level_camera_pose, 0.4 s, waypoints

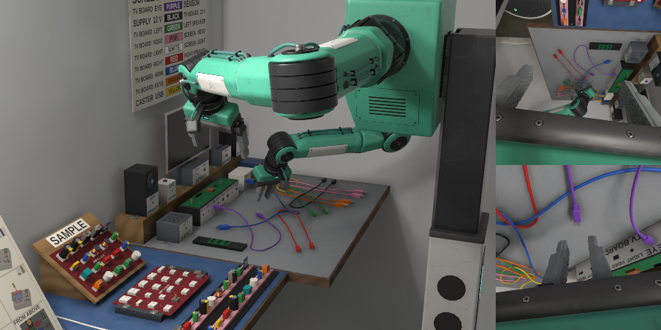R 54 727 2092, -24 87 44, -87 0 -49, 25. L -56 414 1521, 16 86 48, -88 -9 46, 110. Base. Camera 803, 0 29 96, 100 -1 0
R514682773476587544413500451025 L486603630516586548412491546110 B500500500

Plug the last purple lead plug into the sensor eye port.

R513685774477587544412501452028
